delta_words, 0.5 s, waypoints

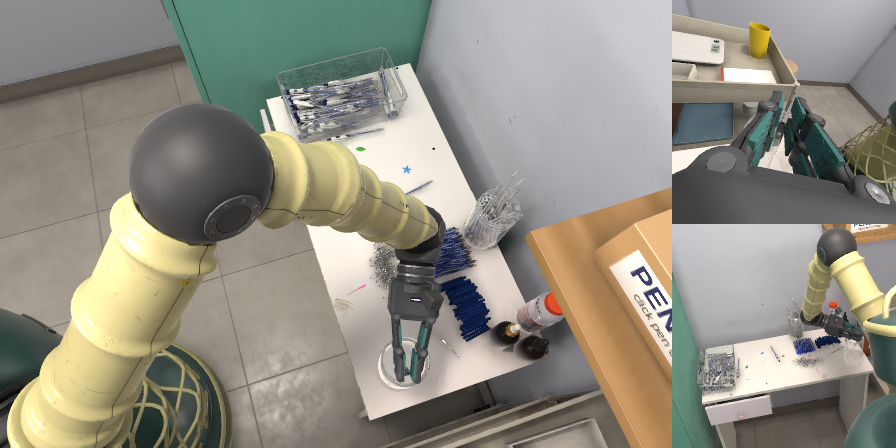R 123 840 98, -8 37 -92, -100 1 9, 13. Camera 1719, 0 92 39, 100 0 0

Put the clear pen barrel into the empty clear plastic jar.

R up 1 tipaway 0 open 15
